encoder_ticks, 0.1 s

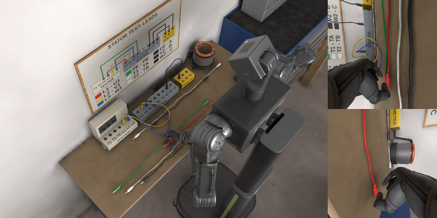R joints -17 72 -49 115 -31 -67 69, 290 -438 869, 9 -68 -73, 99 13 0, 11, tips 15 23 90, 14 55 91, 6 37 62, -9 34 55, -18 33 50. L joints -23 20 -40 115 -54 -65 20, 317 158 866, 28 63 -72, -91 41 0, 8, tips 14 -24 90, 15 -54 91, 6 -36 62, -8 -34 55, -18 -33 50. Torso joints 878. Base. Camera -180 704 2383, 37 -38 -85, -72 -70 1
1855,2869,1489,3355,1692,1287,2838,11,15,23,90,14,55,91,6,37,62,-9,34,55,-18,33,50,1788,2272,1593,3354,1437,1313,2271,8,14,-24,90,15,-54,91,6,-36,62,-8,-34,55,-18,-33,50,878,0,0,2048

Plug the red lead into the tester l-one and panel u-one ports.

1860,2847,1486,3325,1679,1301,2840,11,15,23,90,14,56,92,6,37,62,-9,34,55,-18,33,49,1783,2271,1590,3335,1423,1325,2293,9,14,-24,90,14,-54,91,6,-36,61,-8,-34,55,-18,-33,50,878,0,0,2048
